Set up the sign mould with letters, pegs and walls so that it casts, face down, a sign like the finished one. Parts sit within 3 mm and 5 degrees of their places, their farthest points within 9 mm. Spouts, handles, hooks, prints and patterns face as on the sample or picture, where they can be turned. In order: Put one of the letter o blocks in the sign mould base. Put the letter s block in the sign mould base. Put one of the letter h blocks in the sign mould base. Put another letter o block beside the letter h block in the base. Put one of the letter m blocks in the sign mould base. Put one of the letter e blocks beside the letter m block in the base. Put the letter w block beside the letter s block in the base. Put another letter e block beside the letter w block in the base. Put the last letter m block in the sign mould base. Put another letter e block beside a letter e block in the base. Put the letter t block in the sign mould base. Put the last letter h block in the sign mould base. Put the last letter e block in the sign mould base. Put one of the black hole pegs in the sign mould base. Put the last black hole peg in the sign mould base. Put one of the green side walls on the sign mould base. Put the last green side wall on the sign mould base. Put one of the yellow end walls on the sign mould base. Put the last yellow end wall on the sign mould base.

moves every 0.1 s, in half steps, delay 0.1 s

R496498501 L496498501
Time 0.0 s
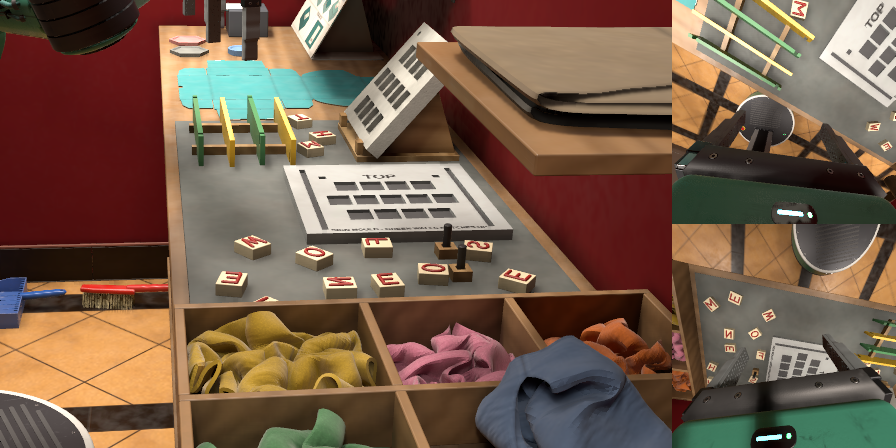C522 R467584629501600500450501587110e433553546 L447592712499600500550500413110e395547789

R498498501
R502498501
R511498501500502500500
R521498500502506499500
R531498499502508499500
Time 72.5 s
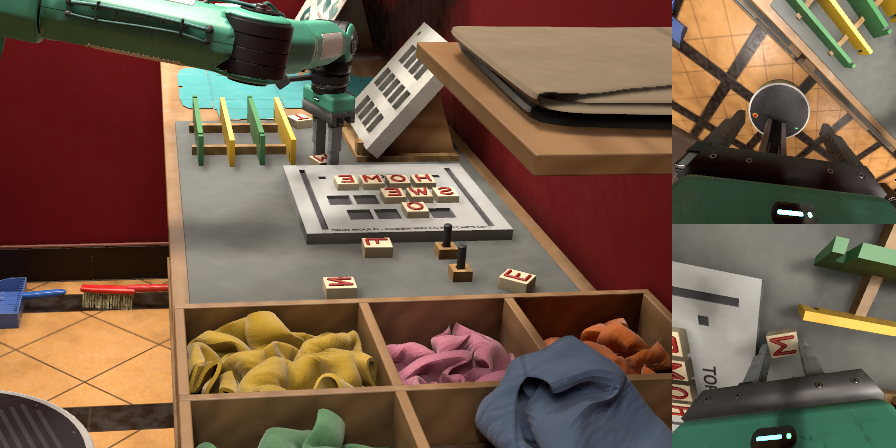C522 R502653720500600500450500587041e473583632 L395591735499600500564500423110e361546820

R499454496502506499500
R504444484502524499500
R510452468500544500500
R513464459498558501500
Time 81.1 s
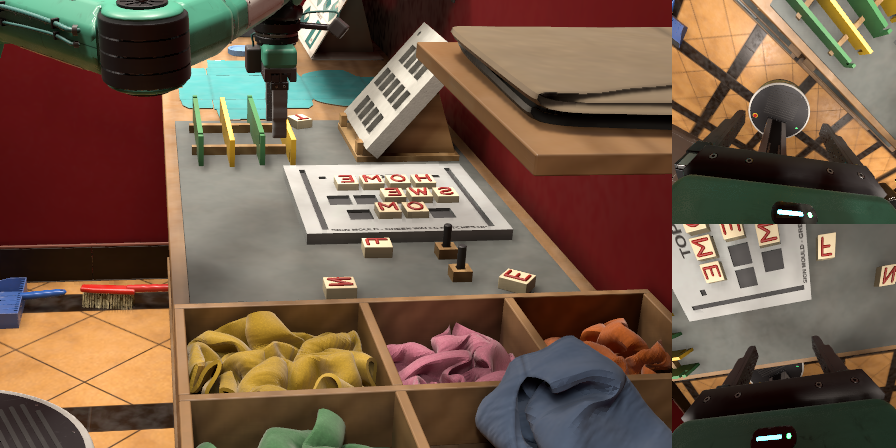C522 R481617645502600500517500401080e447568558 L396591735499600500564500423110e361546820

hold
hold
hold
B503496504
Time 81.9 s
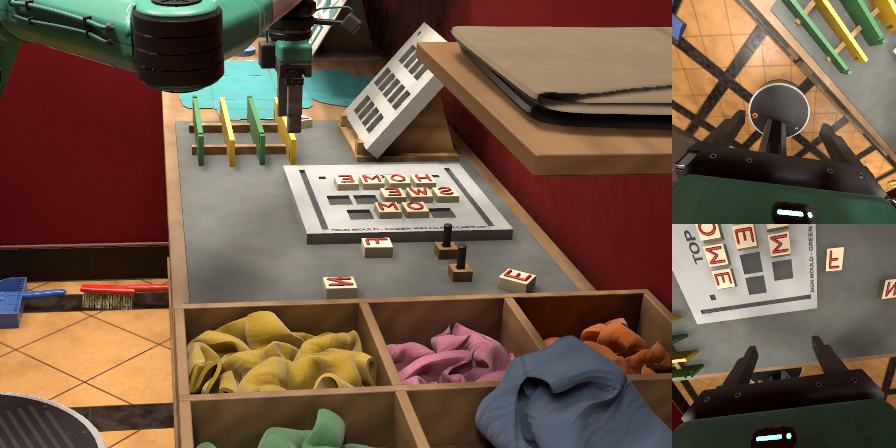C522 R490616651501600500522500402080e459568560 L401591736500600499568500426110e362546819

B526472528
B515483518
hold
hold
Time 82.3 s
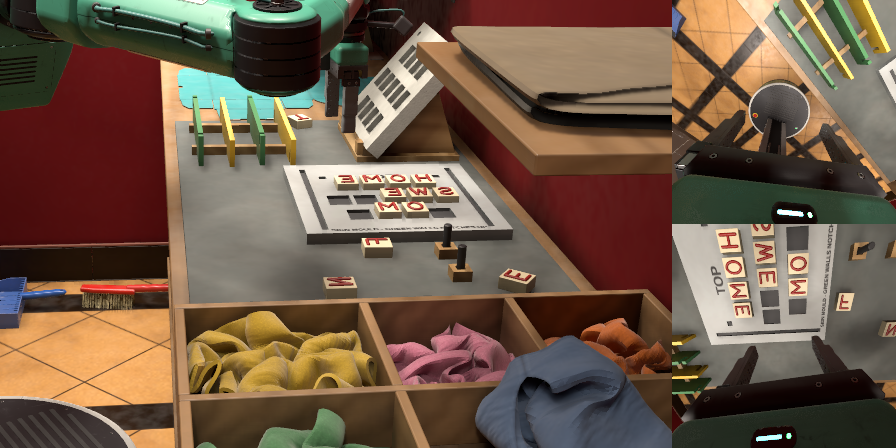C522 R506617658500600500529500404080e483568567 L411591737499600500573501432110e364546817

hold
hold
hold
hold
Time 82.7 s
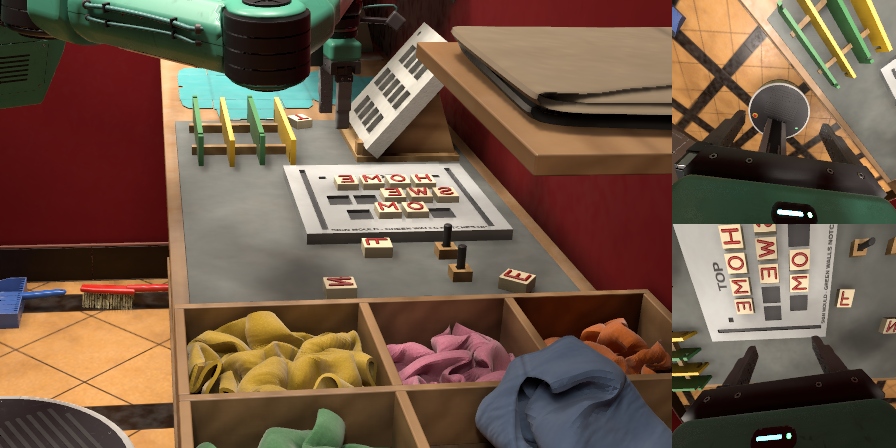C522 R504617658501600500529500404080e482568567 L409591737499600499573500432110e364546817

hold
R494494500499500498500
hold
hold
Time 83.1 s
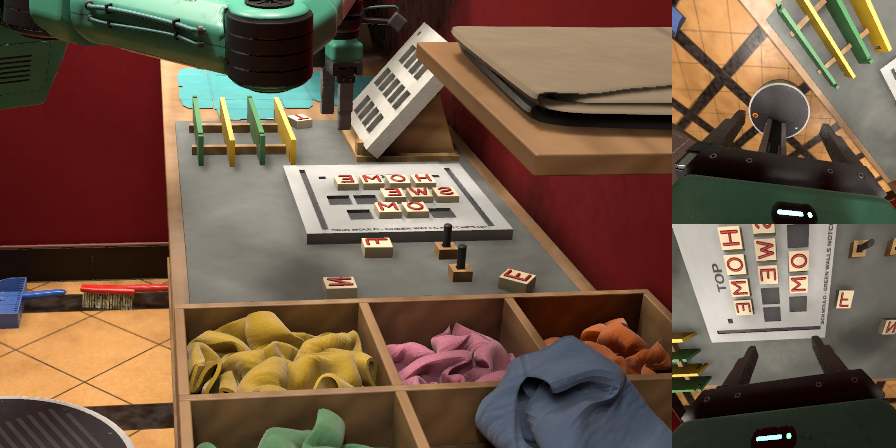C522 R504616658501600500529500404080e482568567 L409591737499600499573500431110e364546817

R518498482500494500476
R537498462500486500500
R560496441500480500500
R575496426500474500500
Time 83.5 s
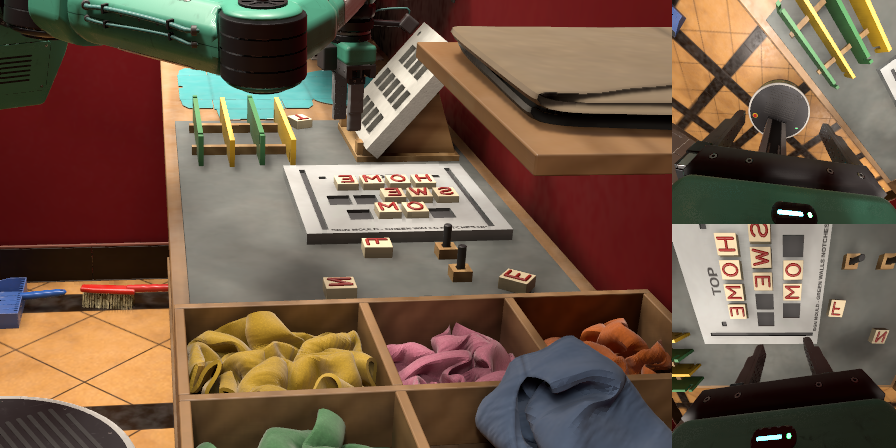C522 R510617653501600500535500406056e481568564 L409591737499600499573500431110e364546817

R584496417500470500500
R588498416500470500500
R588496416499470498500
R586496417498470499500
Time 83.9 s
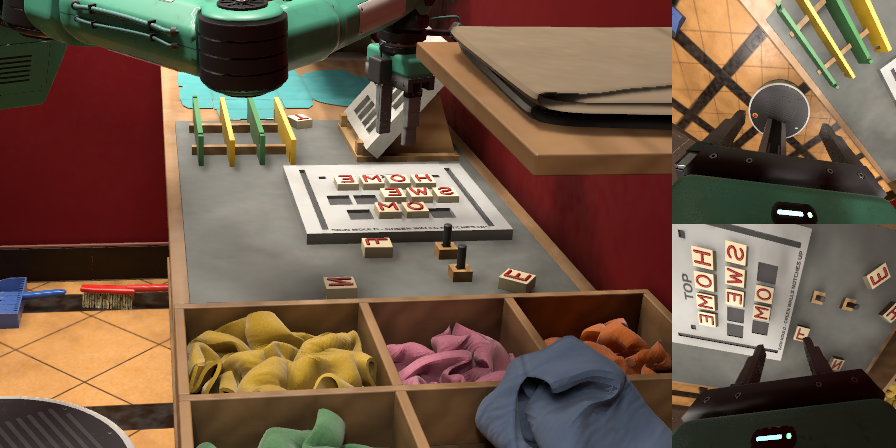C522 R532616633500600501557500418056e475567558 L409591737499600499573500431110e364546817

R588496414498470499500
R588496416499470498500
R588496416499470498500
R587498419499470498500
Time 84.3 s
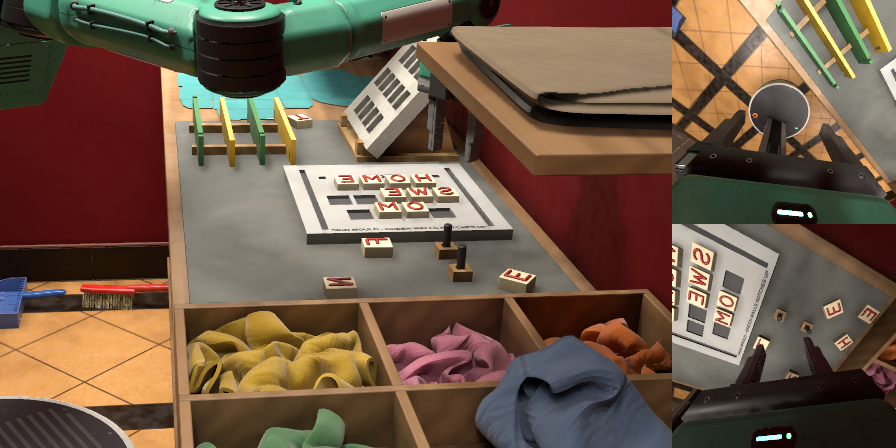C522 R549616617500600500572500430056e475567558 L409591737499600499573500431110e364546817

R580514425499472498500e524500526
R570534434498476499500e527502528
R552556450498482499500
R533570470499488498500
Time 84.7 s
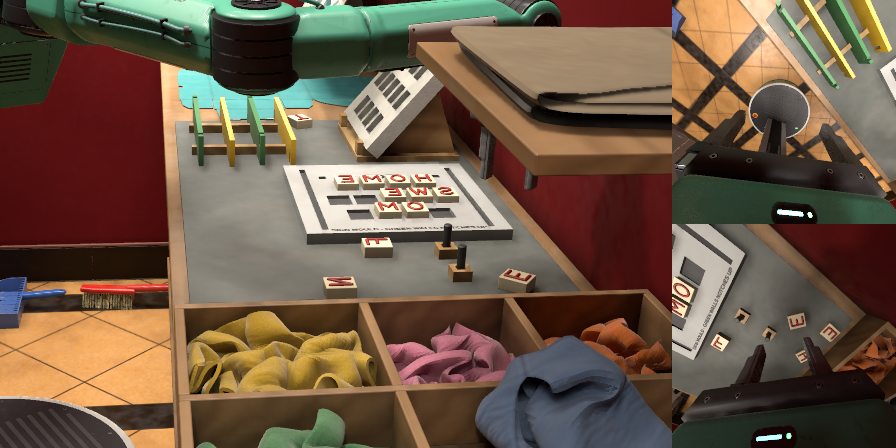C522 R565621601500600500584500445056e479567562 L409591737499600499573500431110e364546817

R516576485499492498500
R508576491
R503568495
R501560498
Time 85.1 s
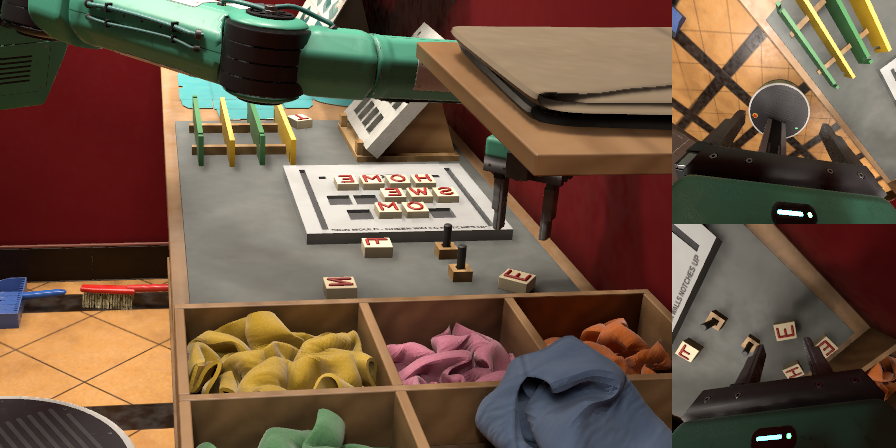C522 R569638597500600500586500449056e481571565 L409591737499600499573500431110e364546817

R498544501500498500500
R498528501
R498512501
hold
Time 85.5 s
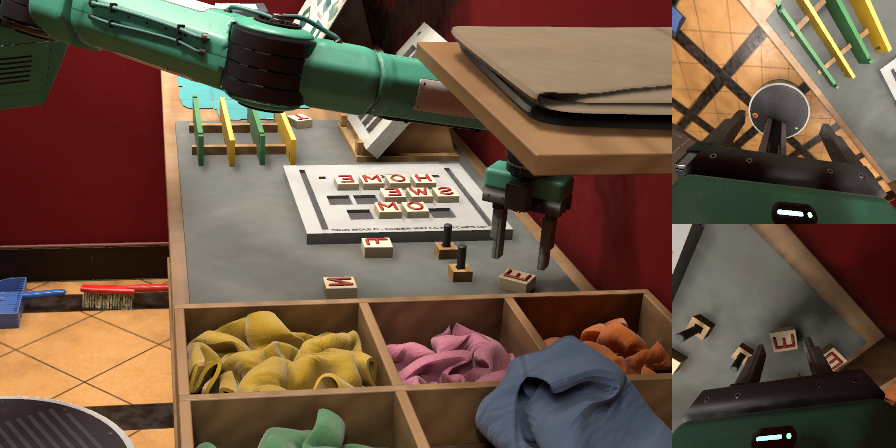C522 R570647597500600500587500450056e482574567 L409591737499600499573500431110e364546817

hold
R496512499
R495528497
R495534497500502500500
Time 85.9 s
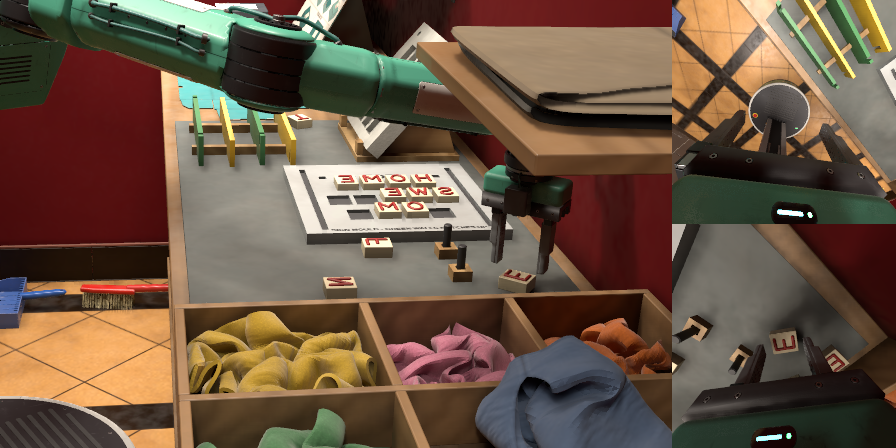C522 R570650597500600500587500450056e482574567 L409591737499600499573500431110e364546817

R498526499499502498460
R498514501499500498460
R497502503500500500460
R497498503500500500490
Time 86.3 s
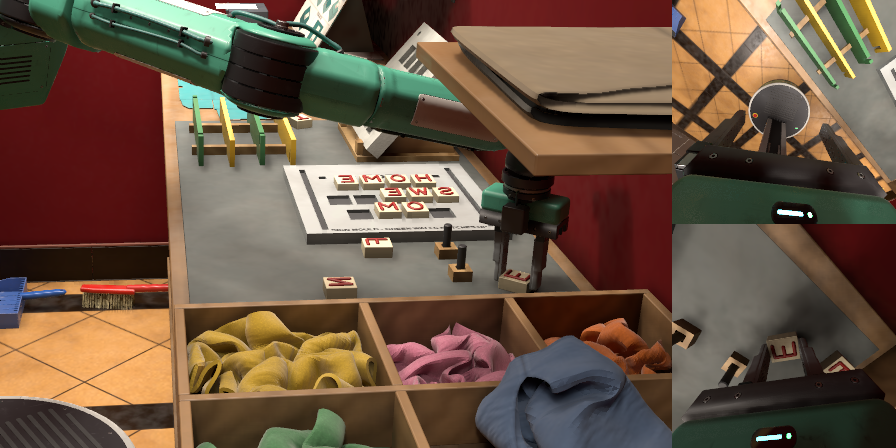C522 R570655597501600500586499449041e483576568 L409591737499600499573500431110e364546817

R498494501500500500490
R498474499500500500490
R497450503500498500500
R489432512500490500500
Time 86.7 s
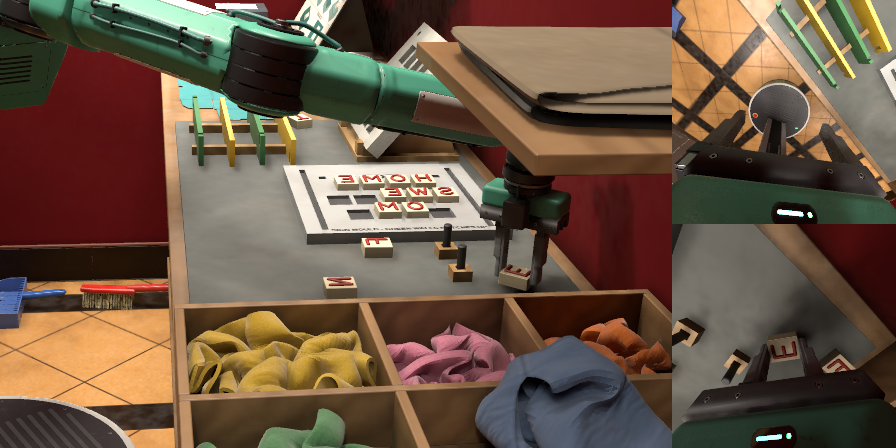C522 R570650597501600500586499450041e482575567 L409591737499600499573500431110e364546817

R479426523500478500500
R467438543500462500500
R454458563500444500500
R447480569500436500500
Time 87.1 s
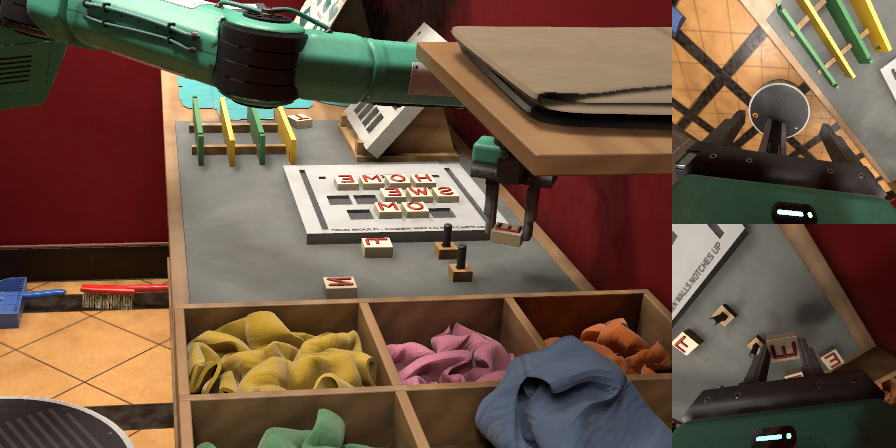C522 R565638604501600500595499469041e480572564 L409591737499600499573500431110e364546817

R446490574501434502500
R444496574501432502500e502492501
R445498576501432502500
R444496574500432500500
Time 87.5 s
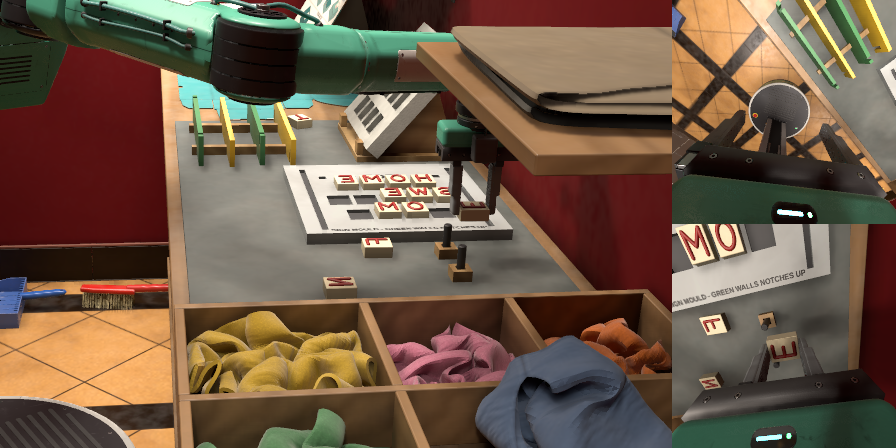C522 R552637622501600500597499525041e479570563 L409591737499600499573500431110e364546817

R444498574500432500500
R444498574501434502500
R444498574501434502500
R446498574500434500500
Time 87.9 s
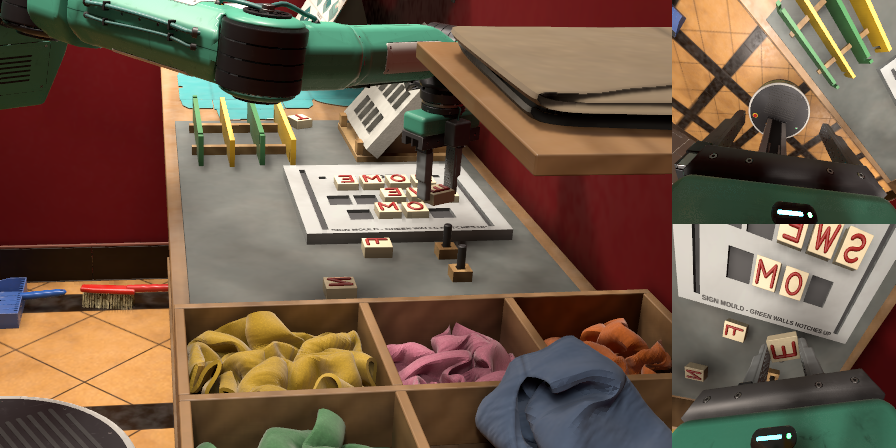C522 R541637637501600500573500569041e481571565 L409591737499600499573500431110e364546817

R444498574500432500500
R444498574500432500500
R446498574500434500500
R444500574501434502500
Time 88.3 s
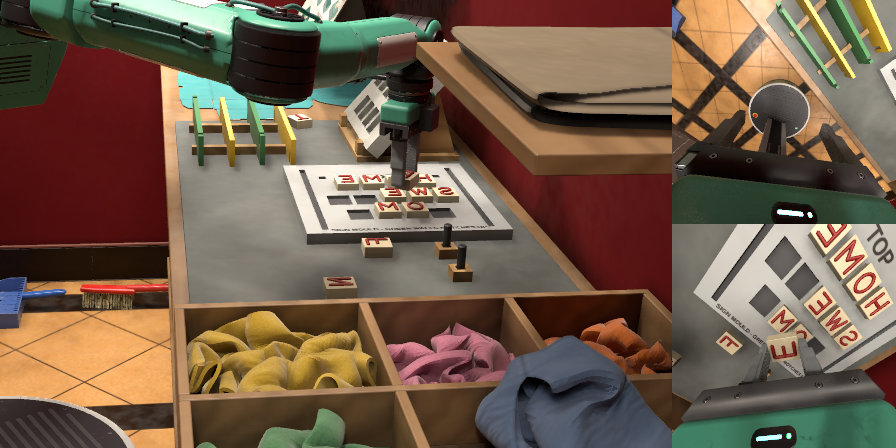C522 R531637651501600500536500593041e484572569 L409591737499600499573500431110e364546817

R446504572501434502500e527504544
R453518561500442500500
R462530550500454500500
R477534528500476500500
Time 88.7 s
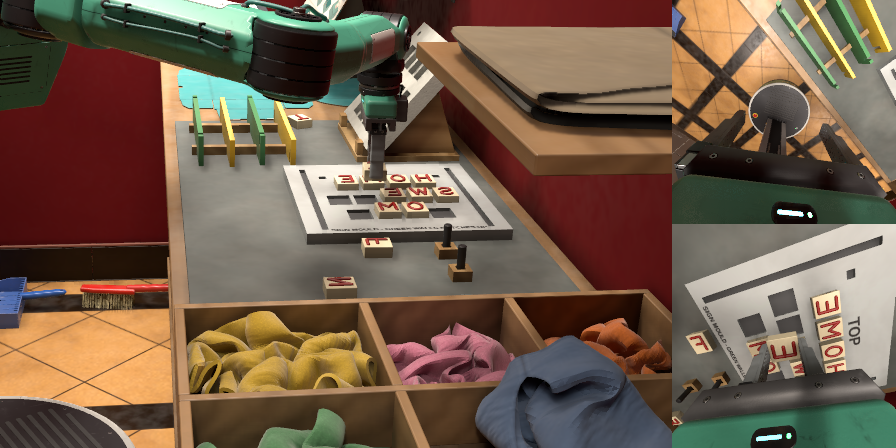C522 R520640666501600500491500600041e489574577 L409591737499600499573500431110e364546817

R490528509500492500500
R496514501
hold
hold
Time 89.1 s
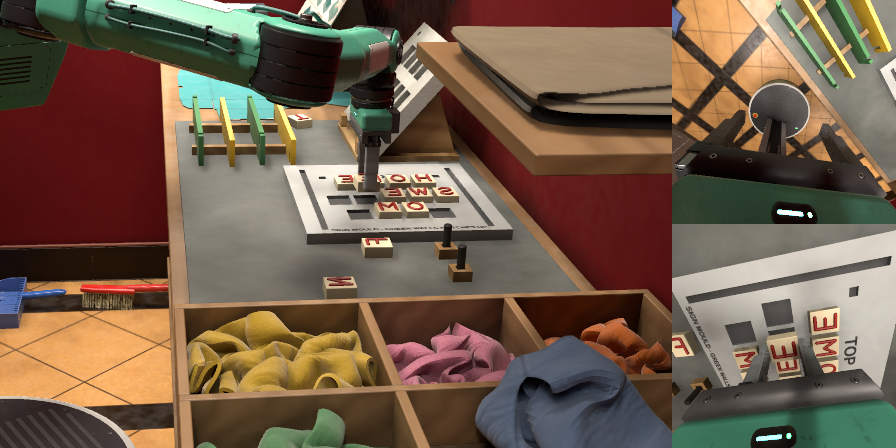C522 R518645668500600500483500599041e490576580 L409591737499600499573500431110e364546817

hold
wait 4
R499508498
R499520498501500502500
R498522499
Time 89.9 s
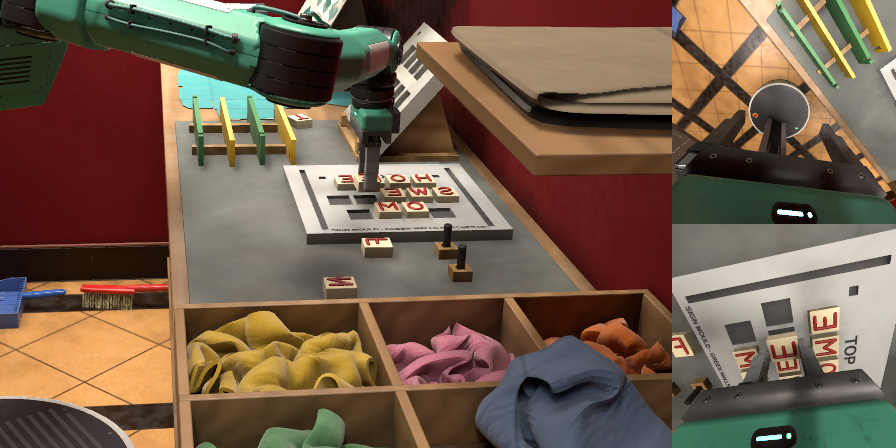C522 R519646668500600500484500599041e490576580 L409591737499600499573500431110e364546817

R498518499
R498514499
R498512501
hold
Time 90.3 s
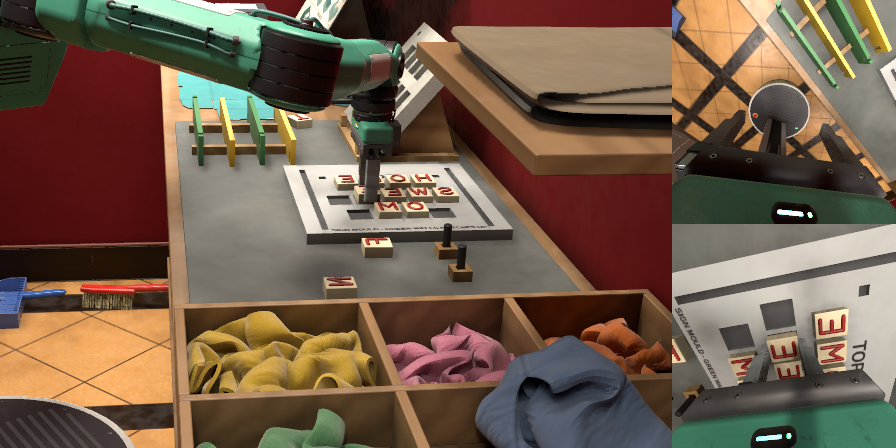C522 R519651668499600500484500599041e490578580 L409591737499600499573500431110e364546817

hold
hold
hold
R498500499500500500515
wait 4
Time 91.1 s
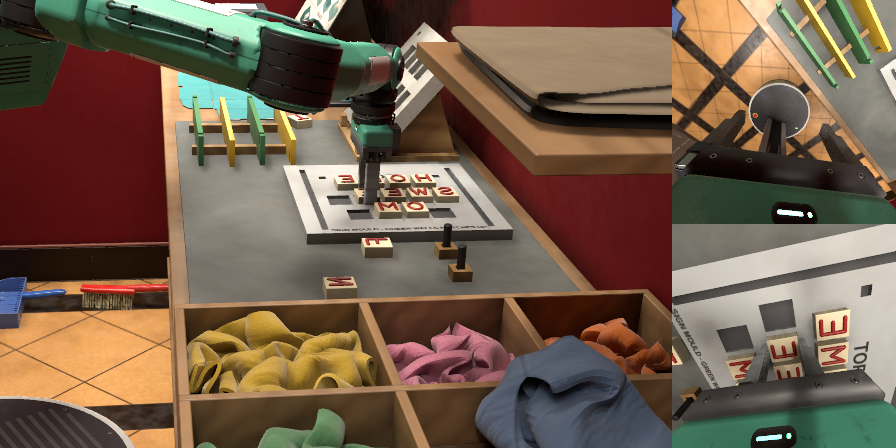C522 R519651668499600500484500599041e490578580 L409591737499600499573500431110e364546817

R498498501
R496494501
R496474501
R495452506
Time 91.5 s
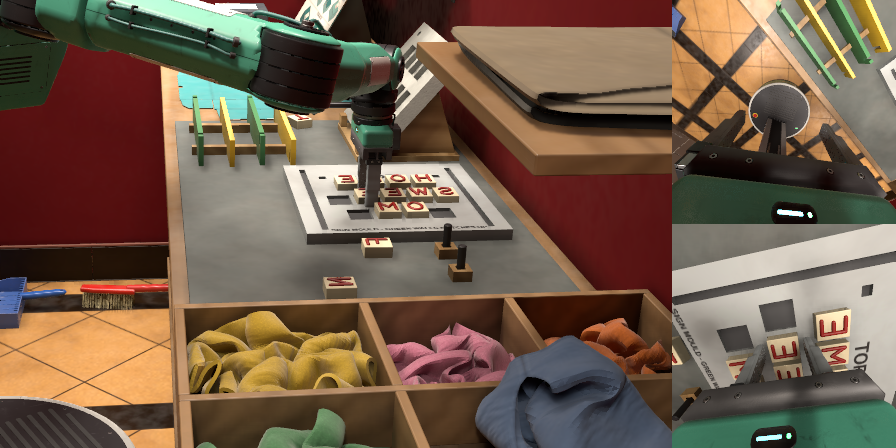C522 R519651668499600500484500599056e490578580 L409591737499600499573500431110e364546817

R491442527502498499500
R484444553500496500500
R476462584500492500500
R471480608500488500500
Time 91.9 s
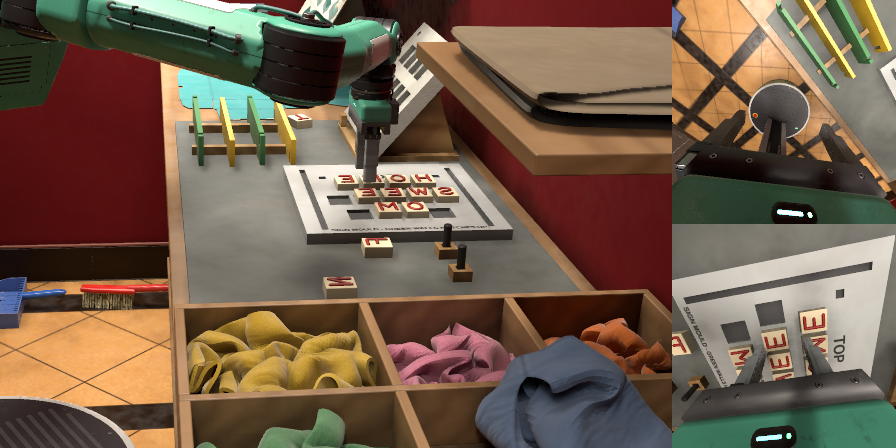C522 R517641673499600501482499598056e492576583 L409591737499600500573500431110e364546817

R465494618500488500500e536510610
R464496621499488498500e531508614
R465496623501488498500e524510620
R465498623502488499500e517512622
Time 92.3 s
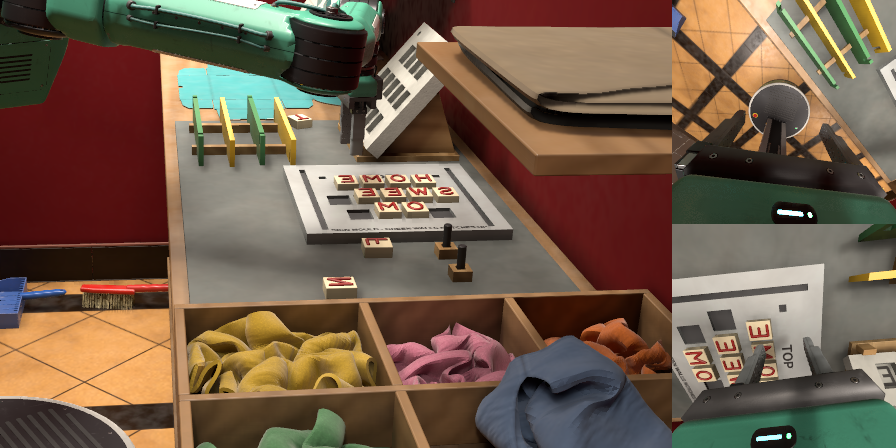C522 R511639697500600500474500597056e499578604 L409591737499600499573500431110e364546817

R465498623500488500500e509510624
R465498623500488500500e501506627
R465498623502488499500
R464498621502488499500
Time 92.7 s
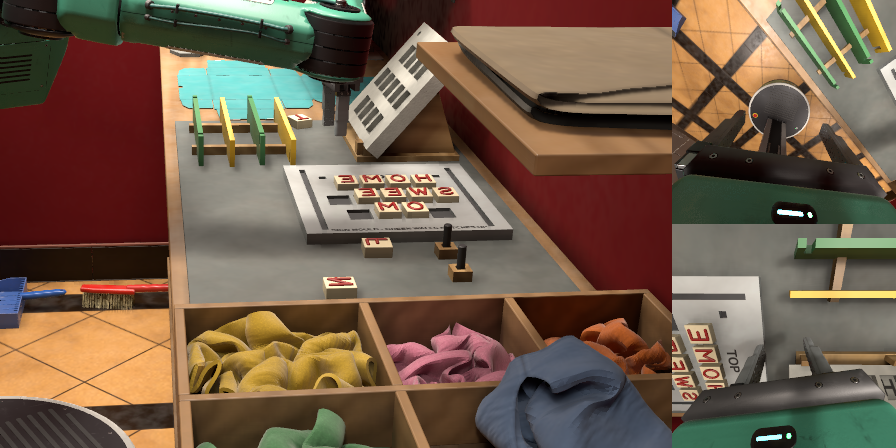C522 R503639728499600500464500593056e501580637 L409591737499600499573500431110e364546817

R464498621502488499500
R466498620501488498500
R466500620501488498500
R466500620502488499500
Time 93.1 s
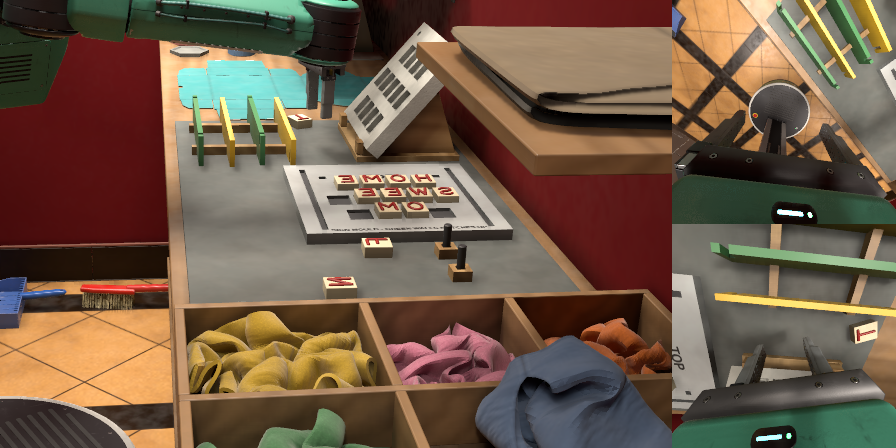C522 R496638751500600500457500590056e497580657 L409591737499600499573500431110e364546817

R467502618500488500500
R470508611499488498500
R475524588501490498500
R483536563502492499500
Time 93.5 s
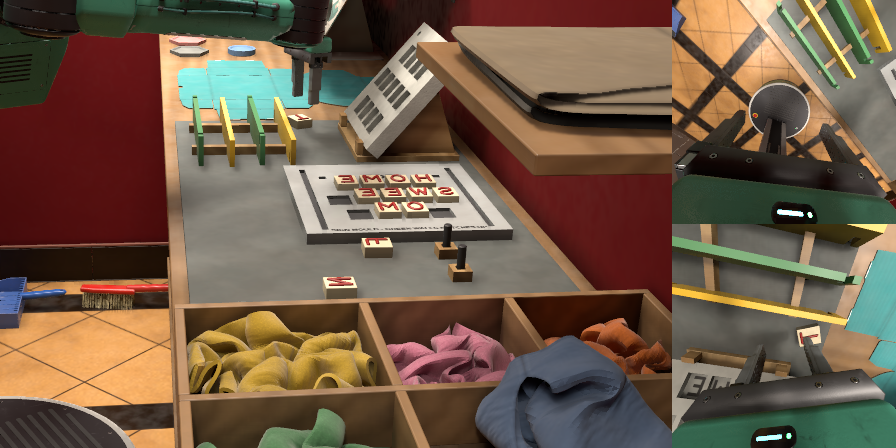C522 R489639776500600499449501586056e484579683 L409591737499600499573500431110e364546817

R492536531
R498528507
R503514497
hold
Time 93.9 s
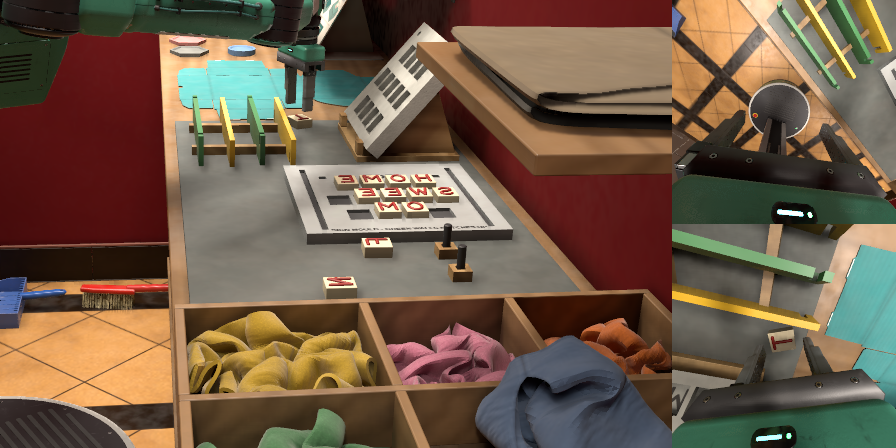C522 R487647786500600499446501584056e476583693 L409591737499600499573500431110e364546817

hold
R499498496
R499500496
R501512496
R503522495502500499500
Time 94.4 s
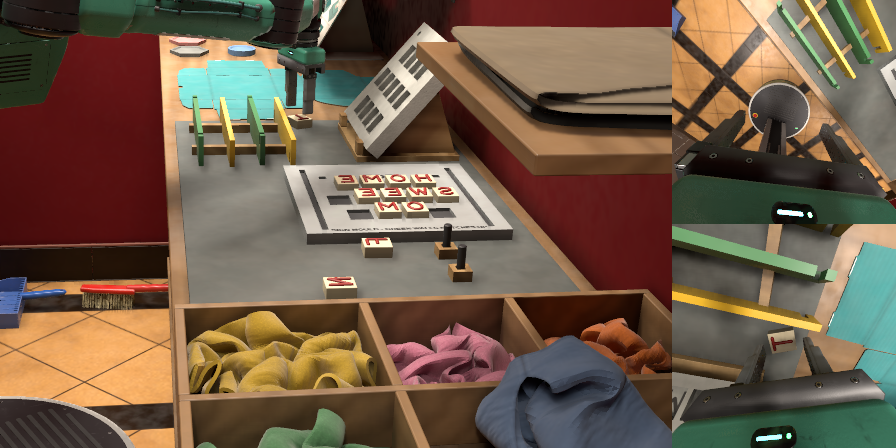C522 R487647786500600500446500584056e476583693 L409591737499600499573500431110e364546817

R503526495
R501524496500500500460
R499514496500500500460
R499502496500500500460
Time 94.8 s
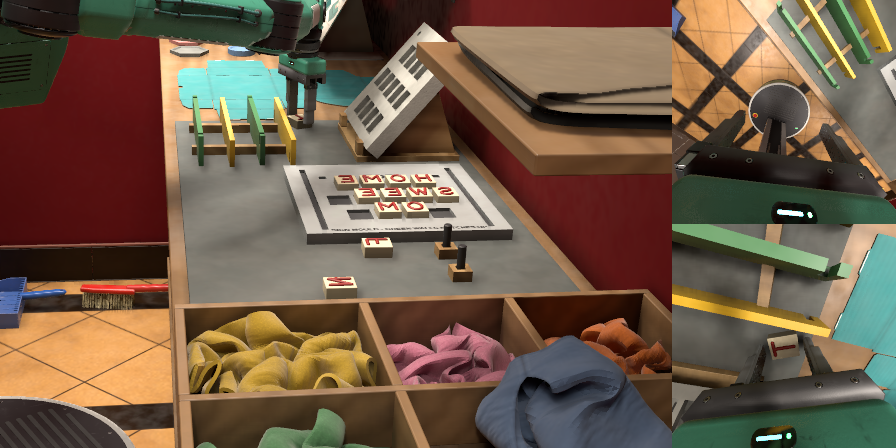C522 R488653785500600500446500584053e475586693 L409591737499600499573500431110e364546817

R499498496500500500490
R499494498500500500490
R499474498500500500490
R498450494502502499500
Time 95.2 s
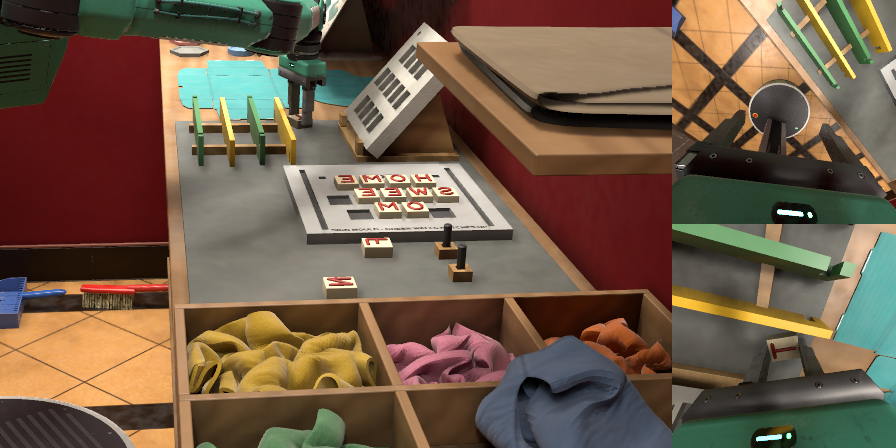C522 R488653785500600500446500584041e475586693 L409591737499600499573500431110e364546817

R501434481502514499500
R505432465500526500500
R509444445500544500500
R511464428498558501500
